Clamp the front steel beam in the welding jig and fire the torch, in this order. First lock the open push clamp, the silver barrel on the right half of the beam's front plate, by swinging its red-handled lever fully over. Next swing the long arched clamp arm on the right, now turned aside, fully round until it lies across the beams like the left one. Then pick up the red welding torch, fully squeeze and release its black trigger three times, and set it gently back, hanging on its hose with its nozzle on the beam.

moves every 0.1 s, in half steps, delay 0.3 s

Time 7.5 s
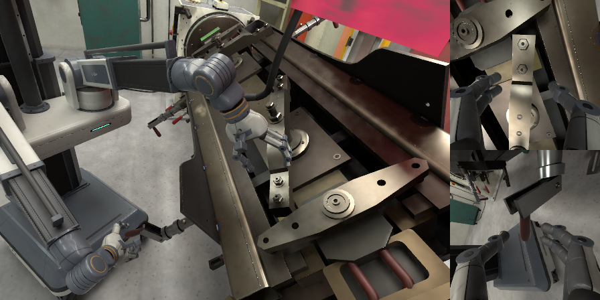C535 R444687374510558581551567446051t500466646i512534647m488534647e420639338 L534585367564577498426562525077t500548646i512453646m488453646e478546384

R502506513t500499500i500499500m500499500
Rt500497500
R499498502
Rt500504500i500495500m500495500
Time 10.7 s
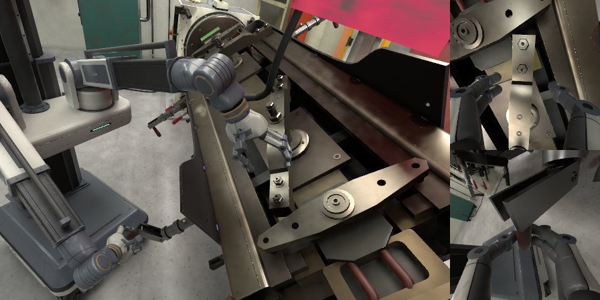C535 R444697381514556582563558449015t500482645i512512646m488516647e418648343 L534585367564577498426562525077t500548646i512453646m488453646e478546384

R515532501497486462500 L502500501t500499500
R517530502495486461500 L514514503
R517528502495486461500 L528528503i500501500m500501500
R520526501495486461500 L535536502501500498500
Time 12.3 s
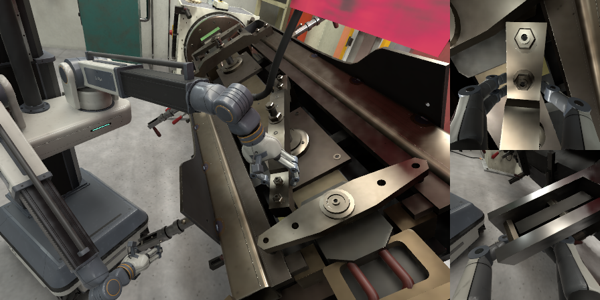C535 R460715385534538586590461482012t500483645i512508645m488516647e423675343 L546598367564576499426563525045t500531646i512468647m488469647e488557384

Ri500492496m500487495
hold
R511500497
hold
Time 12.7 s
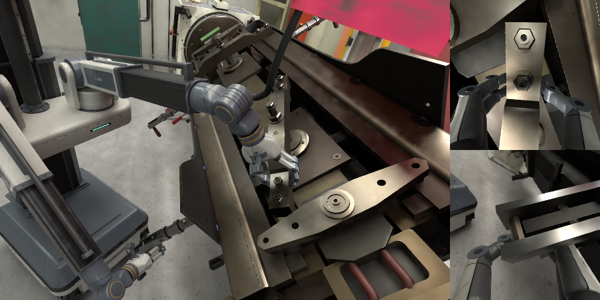C535 R462716385535537586580441493013t500481645i512509645m488514645e425677343 L546598367565576499426563525043t500529645i512469646m488469646e488558384

R509500496501502503500t500509497i500496498m500494498 L492502503502504501500t500477492i500522494m500522494
R506500497504506509500t500501500i500499500m500499500 L481510506508510502500t500472489i500525492m500525492
R502498496506508514500t500499500i500502500m500502500 L468518513513518505500i500526492
R496498495507510517500t500498500i500503500m500503500 L457526518518522505500t500475490
R495496497506508514500t500497500i500504500m500504500 L451530524520526506500
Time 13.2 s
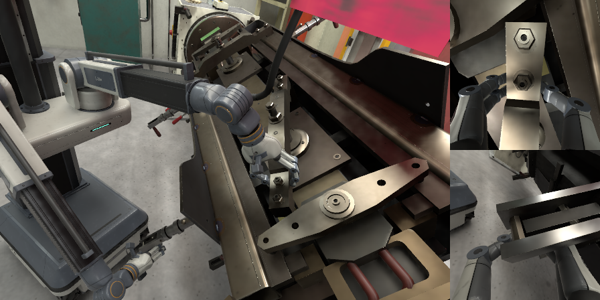C535 R462716385534537586580441493014t500480645i512508645m488513645e426677343 L546598367565576498427563526042t500528645i512469647m488469647e488558384

Rt500493500i500512500m500509501 L446532530524530506500
Rt500485500i500524500m500517501 L445532537526532507500
Rt500489500m500516501 L445532541528532508500
R499496493t500498499i500507500m500506500 L447528545526532507500
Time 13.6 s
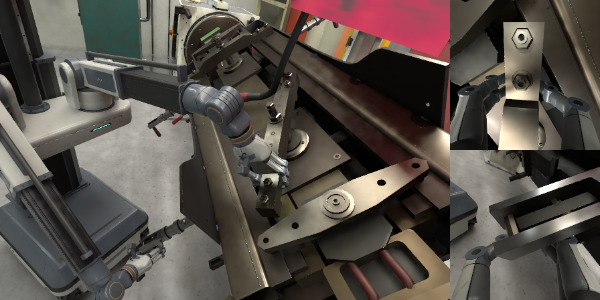C535 R462716385535537586586450486021t500477646i512513646m488516646e425677342 L540603370563578497430558542042t500527644i512468647m488469647e483561387

R499494477t500496500i500506500m500507500 L450526548526532507500
R497490458t500493500i500507500m500509500 L453524552526532507500
R493484444499500502500 L455522556528532508500
R487472439t500495500i500506500m500506500 L458520559528532508500
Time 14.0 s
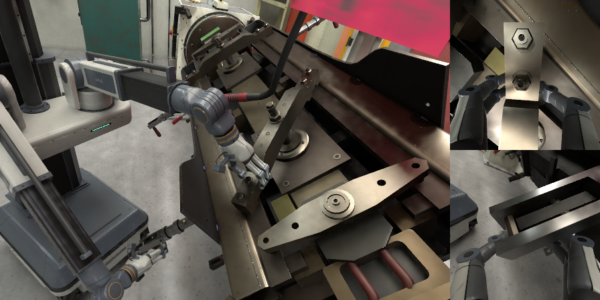C535 R462716384535537586586451486050t500465646i512534646m488531647e425677342 L531609377559580498440546565042t500527644i512468647m488469647e475565394

R476458438t500497500m500504500 L461518563526532507500
R466446444t500497500i500503500m500504500 L464514565526532507500
R460442452 L466512566528530508500
R459442461t500498500i500502500 L471508564526528507500
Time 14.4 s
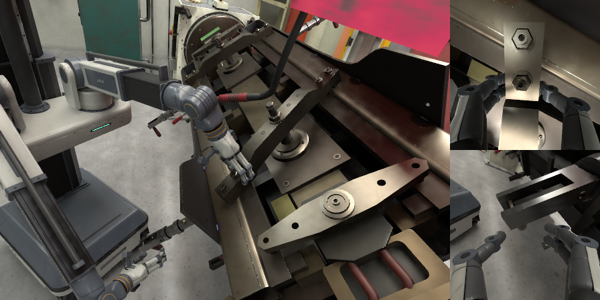C535 R460714374535537586586451486064t500459646i512540646m488540647e424674333 L523613387556583499455532583042t500527644i512468647m488469647e469568403

R463450467t500498500 L475506561523526508500
R474462477m500501500 L479504552520522506500
R488480489 L483502545516518504500
L488502532512512504500
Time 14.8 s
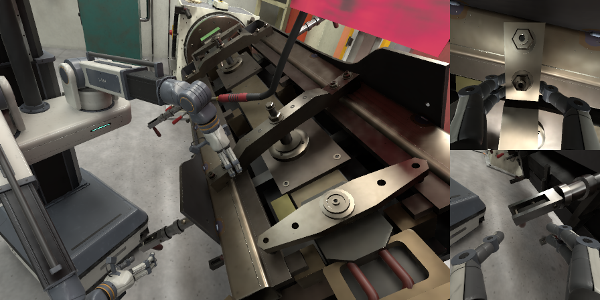C535 R453703364535537586586451486070t500456646i512543646m488543647e417665325 L517615399553585502473515595042t500527644i512468647m488469647e465569412

R500498500 L490502520507506504500
Lt500474489
Lt500473488i500530491m500529491
Lt500472488
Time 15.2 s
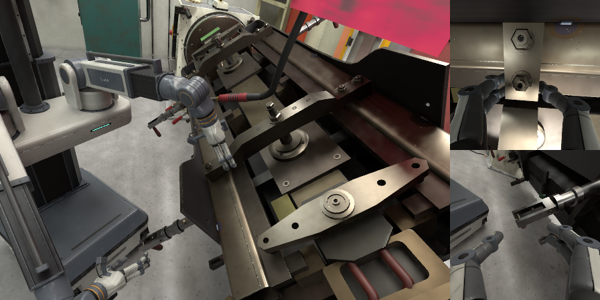C535 R450698360535537586586451486071t500455646i512543646m488544647e414660323 L515616406552586503485506599042t500526644i512467647m488468647e463569418

Li500531491m500530491
hold
L492502511504500502500t500486495i500517497m500516497
L492502507502496501500t500501500i500501500m500501500
L493502505500496500500t500502500i500499500m500499500
L496502500t500503500i500499500m500499500
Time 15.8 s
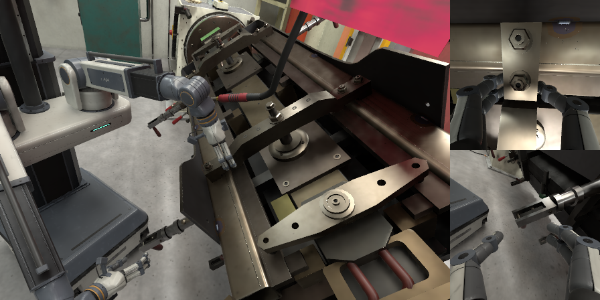C535 R450698360535537586586451486071t500455646i512543646m488544647e414661322 L515616406551586503485505599041t500525644i512466647m488466647e463569418

L498498499t500504500i500498500m500499500
L498498499502500501500t500512501i500494500m500495500
L493486501t500515502i500491500m500491500
R499498502 L483470498t500513501i500494500m500493500
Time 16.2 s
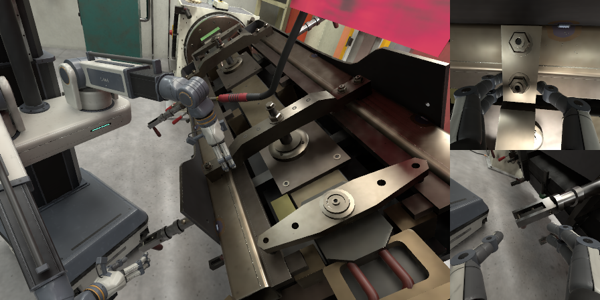C535 R450698361535537586586451486071t500455646i512543646m488544647e414661323 L515616406551586504483506598047t500527644i512462647m488463647e463569418

L472450506498498499500i500499500m500498500
L465438520496494498500
L466440534492486498500
L475456539487476495500t500501500
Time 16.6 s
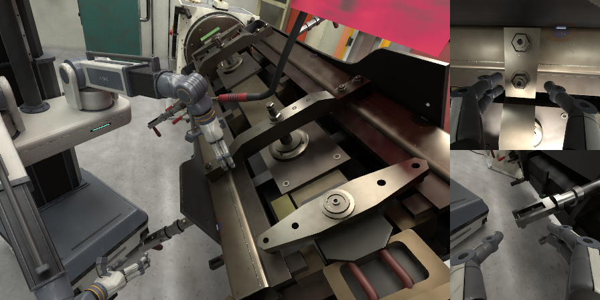C535 R450698361535537586586451486071t500455646i512543646m488544647e414661322 L513613406551586504483505598069t500542645i512455647m488456647e462567417

L487474543482468495500
L491484547482464495500
L496486552482464495500
L496488555480464494500
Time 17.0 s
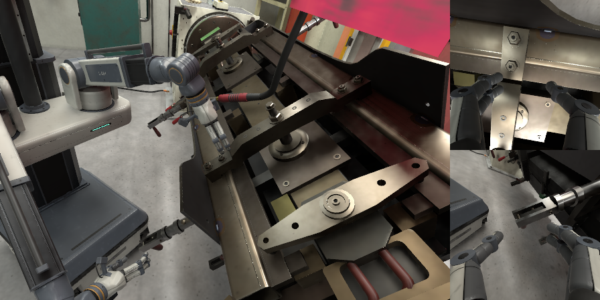C535 R450698361535537586586451486071t500455646i512543646m488544647e414661323 L507603412553585504472513595070t500544645i512456647m488456647e456559422

L497490557480464494500
L496492559480464494500
L497490557483464493500
L497490557483464493500
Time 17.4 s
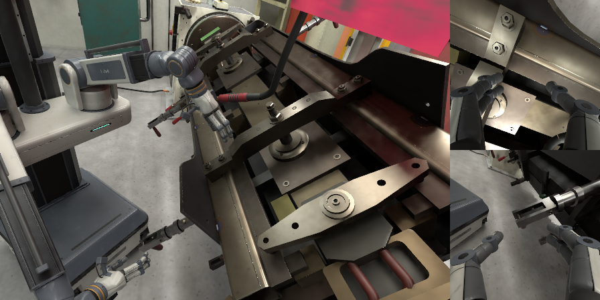C535 R450698361535537586586451486071t500455646i512543646m488544647e414661323 L506601423554584506450527582071t500544645i512456647m488456647e453558430

L497490557482464495500
L497492557480464494500
L497490557480464494500
L497490557481464493500
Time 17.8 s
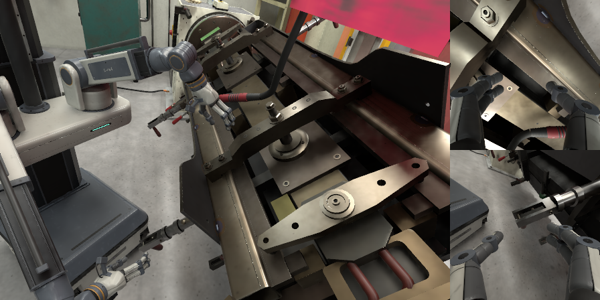C535 R450698361535537586586451486071t500455646i512543646m488544647e414661323 L506599434556582509433539563071t500544645i512456647m488456647e451558438

L501488555483464493500
L505486555482464495500
L508484554480464494500
L510484555480464494500
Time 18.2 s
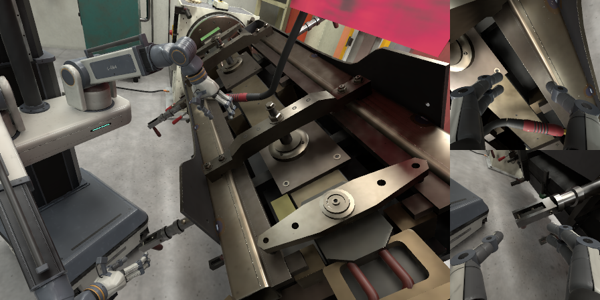C535 R450698361535537586586451486071t500455646i512543646m488544647e414661323 L505598446557581512422549539071t500544645i512456647m488456647e449558446

L507486556483464493500
L507486556482464495500
L504486556480464494500
L504488558480464494500
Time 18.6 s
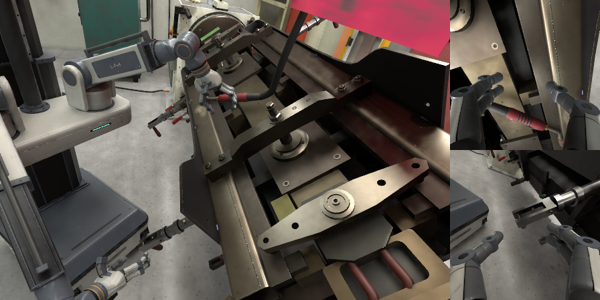C535 R450698361535537586586451486071t500455646i512543646m488544647e414661323 L507595455557581515418555515071t500544645i512456647m488456647e450556453

L501492559483466493500
L501494559483464493500
L501494564481464493500
L502496571480464494500
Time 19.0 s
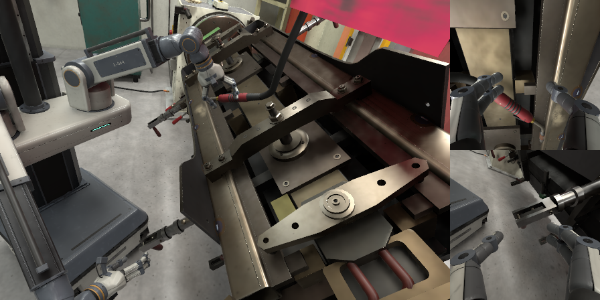C535 R450698361535537586586451486071t500455646i512543646m488544647e414661323 L508593468555581518420558483071t500544645i512456647m488456647e452554461

L501500577480466494500
L500504579482464495500
L497508580483464493500
L496510577483464493500
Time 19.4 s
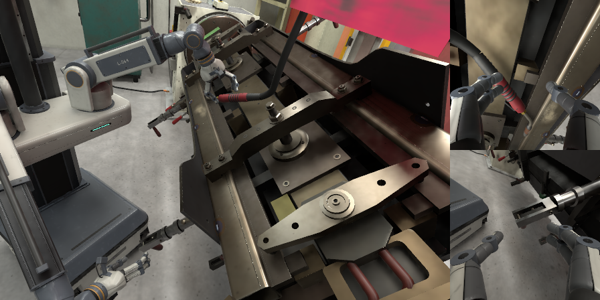C535 R450698361535537586586451486071t500455646i512543646m488544647e414661323 L508592482554582521430557457071t500544645i512456647m488456647e453554469

L494510576480464494500
L496508572480466494500
L497504557487474495500
L499500529495486497500
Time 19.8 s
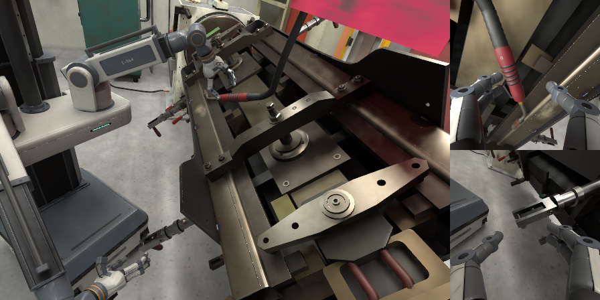C535 R450698361535537586586451486071t500455646i512543646m488544647e414661323 L508595497552582523446553434071t500544645i512456647m488456647e453555480

hold
L498498499
hold
hold
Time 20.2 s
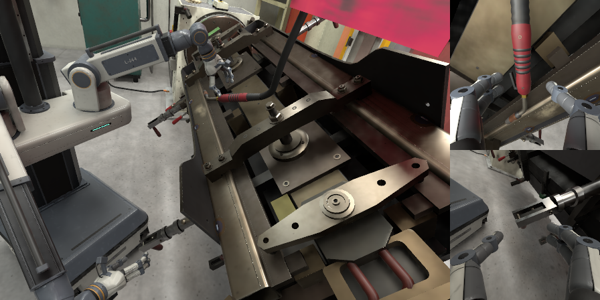C535 R450698361535537586586451486071t500455646i512543646m488544647e414661323 L508596507551583524459548423071t500544645i512456647m488456647e454556488

hold
hold
L498500499
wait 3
L518514509495496497500
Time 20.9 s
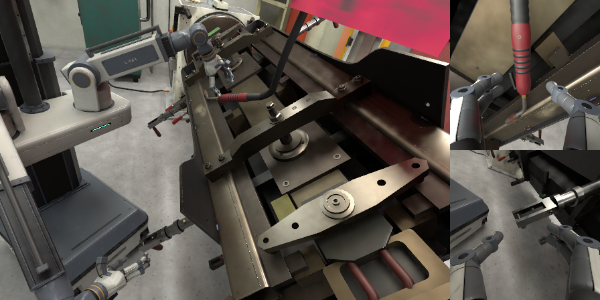C535 R450698361535537586586451486071t500455646i512543646m488544647e414661323 L508596507551583525459548423071t500544645i512456647m488456647e454556488

L534532518492492494500
L543544522492492494500
L537544519494494495500
L530540516
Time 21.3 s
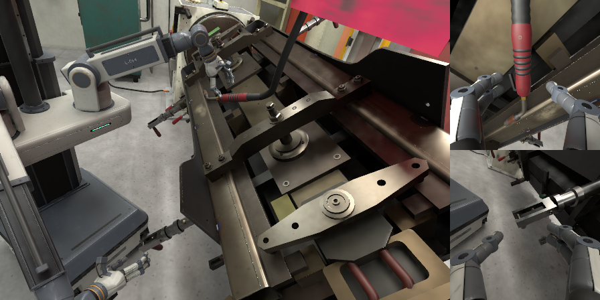C535 R450698361535537586586451486071t500455646i512543646m488544647e414661323 L510598508551583524461547421071t500544645i512456647m488456647e455557488

L523534512
L519526507
L513520505
L507510504
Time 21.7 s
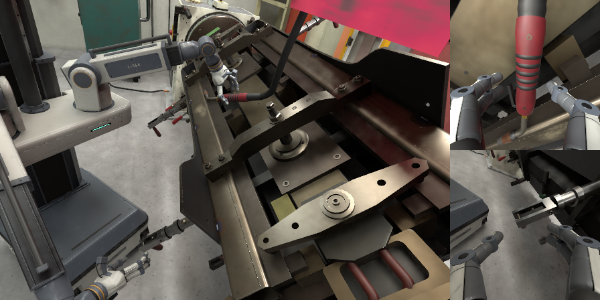C535 R450698361535537586586451486071t500455646i512543646m488544647e414661323 L517607511552582523465545418071t500544645i512456647m488456647e461564492

hold
hold
L498498499t500496500i500504499m500504499
Lt500495500
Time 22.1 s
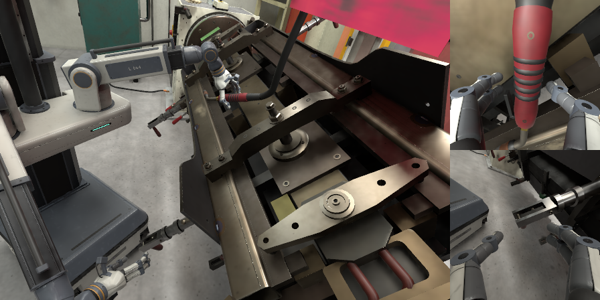C535 R450698361535537586586451486071t500455646i512543646m488544647e414661323 L520611512553582523465545418071t500544645i512456647m488456647e464567493

Lt500495500i500505500m500505500
Lt500495500i500505500m500505500
Lt500495500i500505500m500505500
Lt500495500i500505500m500505500
Lt500495500i500505500m500505500
Lt500495500i500505500m500505500
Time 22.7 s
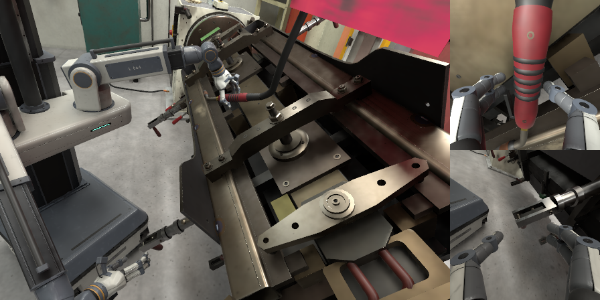C535 R450698361535537586586451486071t500455646i512543646m488544647e414661323 L520611512553582523465545418060t500538645i512461647m488462646e464567493

Lt500495500i500505500m500505500
Lt500495500i500505500m500500501
Lt500495500i500505500m500499500
Lt500495500i500505500
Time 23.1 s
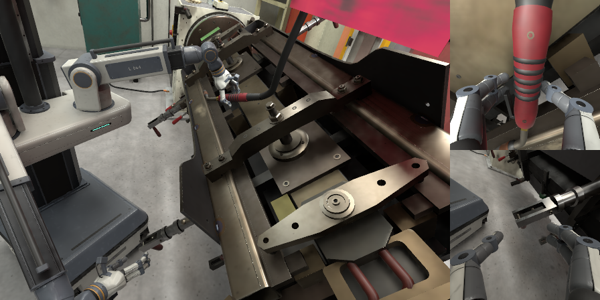C535 R450698361535537586586451486071t500455646i512543646m488544647e414661323 L520611512553582523465545418048t500532645i512467647m488467646e464567493

Lt500495500i500505500
Lt500498500i500505500
Lt500501500i500505500
Li500505500
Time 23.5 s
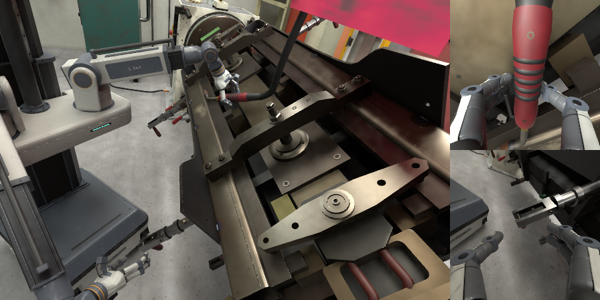C535 R450698361535537586586451486071t500455646i512543646m488544647e414661323 L520611512553582523465545418040t500526645i512473646m488467647e464567493

Li500505500
Li500505500
Li500505500
Li500505500
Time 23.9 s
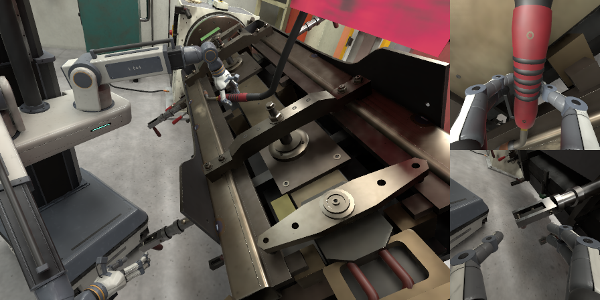C535 R450698361535537586586451486071t500455646i512543646m488544647e414661323 L520611512553582523465545418037t500526646i512479646m488466647e464567493

Li500505500
Li500505500
Lt500499500i500501500
Lt500495499i500502499m500503500
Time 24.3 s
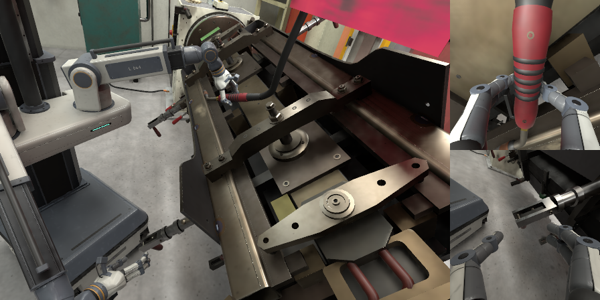C535 R450698361535537586586451486071t500455646i512543646m488544647e414661323 L520611512553582523465545418034t500527646i512485647m488466647e464567493

Lt500492498i500505498m500506499
Lt500491497i500507497m500507499
hold
Lt500492498i500507497m500507499
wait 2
Lm500504499
